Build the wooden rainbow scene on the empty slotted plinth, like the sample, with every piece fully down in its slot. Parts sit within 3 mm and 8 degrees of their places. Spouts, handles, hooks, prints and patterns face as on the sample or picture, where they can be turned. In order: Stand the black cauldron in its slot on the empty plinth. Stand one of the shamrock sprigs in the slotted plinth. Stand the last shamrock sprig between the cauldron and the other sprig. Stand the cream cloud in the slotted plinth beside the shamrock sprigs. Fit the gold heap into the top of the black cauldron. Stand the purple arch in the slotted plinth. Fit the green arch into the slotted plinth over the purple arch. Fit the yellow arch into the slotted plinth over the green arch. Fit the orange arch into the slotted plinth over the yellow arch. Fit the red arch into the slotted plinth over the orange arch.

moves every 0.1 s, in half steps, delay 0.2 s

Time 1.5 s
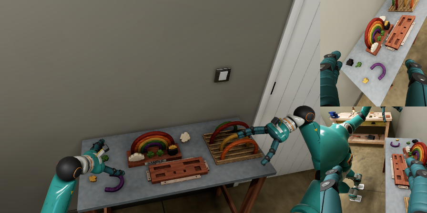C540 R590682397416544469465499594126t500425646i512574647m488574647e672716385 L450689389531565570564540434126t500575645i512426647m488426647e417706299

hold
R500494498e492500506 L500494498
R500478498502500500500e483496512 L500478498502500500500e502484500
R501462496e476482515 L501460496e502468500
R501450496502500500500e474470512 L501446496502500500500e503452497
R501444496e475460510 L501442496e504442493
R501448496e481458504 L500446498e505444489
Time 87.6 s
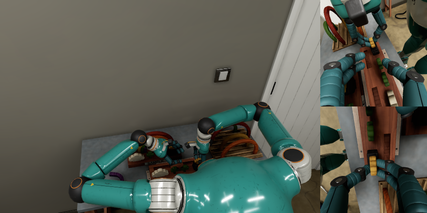C540 R547739426497600503481497598007t500488644i512511647m488512646e617686454 L522729424578562510491527404034t500526646i512475647m488475646e427704363

R500510500
R500510500
R500510500
R500510500
R500500500
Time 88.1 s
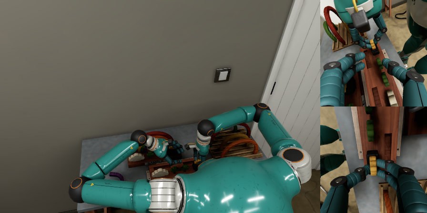C540 R547742426497600503481497598007t500488644i512511647m488512646e617687454 L522729424578562510491527404034t500526646i512475647m488475646e427704363

hold
hold
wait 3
Rt500526486i500476487m500476488 L479506500499500506500
Rt500512495i500488496m500489496 L455512498498498515500
Rt500499500i500501500m500501500 L429518496496496523500
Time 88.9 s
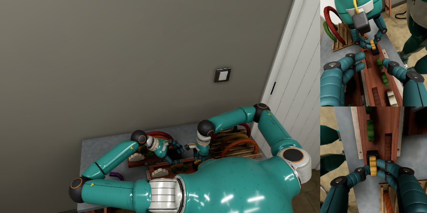C540 R547742426497600503481497598007t500488644i512511647m488512646e617688454 L521729424577562510491526404034t500526646i512475647m488475646e426703362

Rt500498500i500502500m500502500 L409524494496496532500
Rt500498500i500503500m500503500 L397526494494496538500
R500498500t500497500i500503500m500503500 L395528495494494543500
R500484500t500491500i500510500m500510500 L396528493494494543500
R500468500t500495500i500506500m500505500 L397528494494494543500
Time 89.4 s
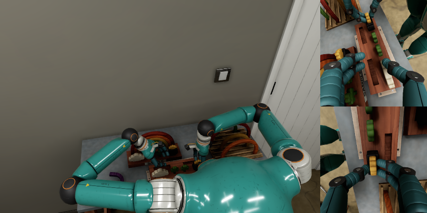C540 R547742426497600503481497598012t500484645i512514647m488514647e617688454 L501734423560579510488521403034t500526646i512475647m488475646e423693356

R500456500t500493501i500508500m500508500 L397528494496492544500
R500452500 L397526494496492544500
R500456500 L396528493496494544500
R499466502 L396530496497494542500
R499482502 L401530496496494539500
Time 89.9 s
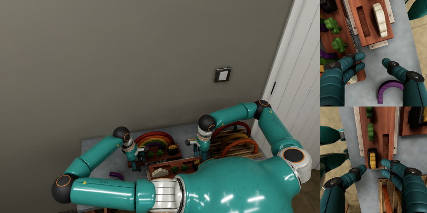C540 R547732426497600503481497598031t500475646i512524647m488524647e617681454 L468743421519598508489510401034t500526646i512475647m488475646e422681350

R500494500 L408526496498494536500
L429520496500496525500
L454512497500498516500
L478506499500498509500
L494502499
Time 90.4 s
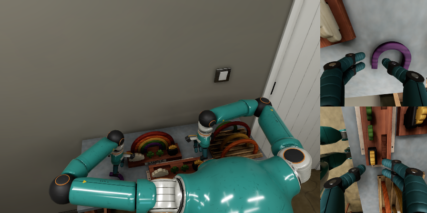C540 R547728426497600503481497598033t500475646i512525647m488525647e617679454 L444750419489599506491505401034t500526646i512475647m488475646e422679348

hold
hold
L502502501
L499518502
L497532501498500499500t500496500i500504500m500504500
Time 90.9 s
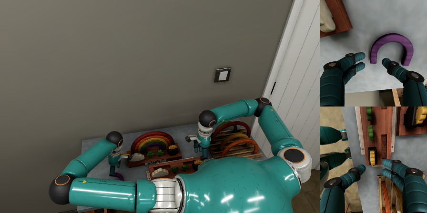C540 R547728426497600503481497598033t500475646i512525647m488525647e616679454 L442751419486599505492504400034t500526646i512475647m488475646e422679348

L500538500t500495500i500505500
L500532500t500495500i500505500m500505500
L500518500t500495500i500505500m500505500
Lt500495500i500505500m500505500
Lt500495500i500505500m500505500
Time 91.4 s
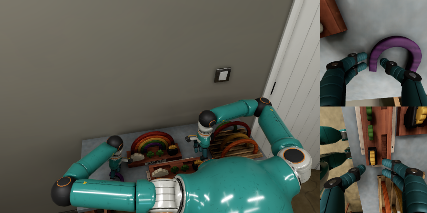C540 R547728426497600503481497598033t500475646i512525647m488525647e616680454 L442758419487599505492503400024t500521646i512480647m488479646e422684349

Lt500495500i500505500m500505500
Lt500495500i500505500m500505500
Lt500500499i500505500m500499500
Lt500497499i500502499m500502499
Lt500492497i500505498m500505498
Lt500488495i500507496m500508497
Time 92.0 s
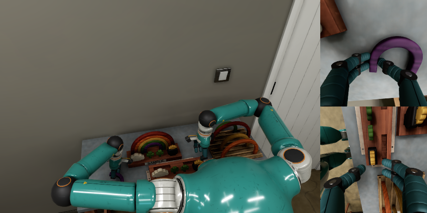C540 R547728426497600503481497598033t500475646i512525647m488525647e616679454 L442758419487599505492504400014t500516646i512486647m488484647e422684349

Lm500508497
R499498502501502503500 L500498500t500489496i500508497m500509497
R501494507501510507500 L500482500
R503488515500520512500 L504464500500498500500
R503482523500530521500 L525452505506492494500
